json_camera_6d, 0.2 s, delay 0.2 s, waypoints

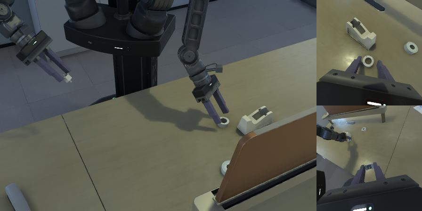R -316 -105 1177, 67 67 34, -42 71 -57, 30. L 234 36 1319, 50 82 28, -53 55 -65, 56. Camera 920, 1 -76 -65
{"right": {"position": [-0.316, -0.105, 1.177], "rotation": [0.616, -0.233, -0.752, -0.422, 0.709, -0.565], "gripper": 0.030}, "left": {"position": [0.234, 0.036, 1.319], "rotation": [0.687, -0.174, -0.706, -0.530, 0.545, -0.650], "gripper": 0.056}}

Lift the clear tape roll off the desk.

{"right": {"position": [-0.316, -0.104, 1.177], "rotation": [0.611, -0.230, -0.757, -0.427, 0.710, -0.560], "gripper": 0.000}, "left": {"position": [0.233, 0.059, 1.259], "rotation": [0.585, -0.170, -0.793, -0.658, 0.472, -0.587], "gripper": 0.076}}
